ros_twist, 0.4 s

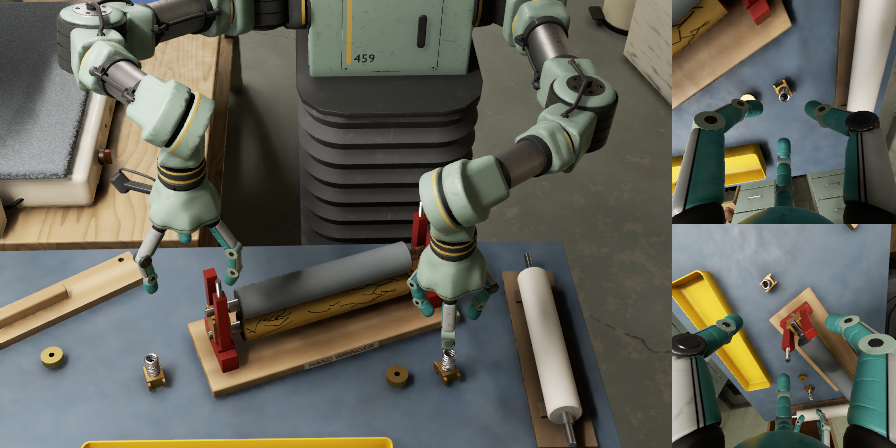R 569 -307 217, 4 -4 -100, -64 77 -6, 102, tips 0 -59 147, 51 30 147, -51 29 147. L 600 51 129, -3 7 -100, -34 94 7, 55, tips 0 35 146, 31 -18 147, -31 -18 146. Base. Camera 1487 -144 1148, -73 3 -68, 3 100 1

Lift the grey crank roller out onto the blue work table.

right_twist: {linear: {x: -0.081, y: 0.210, z: -0.013}, angular: {x: 0.03, y: 0.04, z: 1.31}}
right_gripper: {position: 0.103}
right_thumb: {thumb_x: 0.000, thumb_y: 0.000, thumb_z: 0.000}
right_index: {index_x: 0.000, index_y: 0.000, index_z: 0.000}
right_middle: {middle_x: 0.000, middle_y: 0.000, middle_z: 0.000}
left_twist: {linear: {x: 0.001, y: -0.001, z: 0.000}, angular: {x: 0.00, y: 0.00, z: 0.00}}
left_gripper: {position: 0.055}
left_thumb: {thumb_x: 0.000, thumb_y: 0.000, thumb_z: 0.000}
left_index: {index_x: 0.000, index_y: 0.000, index_z: 0.000}
left_middle: {middle_x: 0.000, middle_y: 0.000, middle_z: 0.000}
cmd_vel: {linear: {x: 0.000, y: 0.000}, angular: {z: 0.000}}
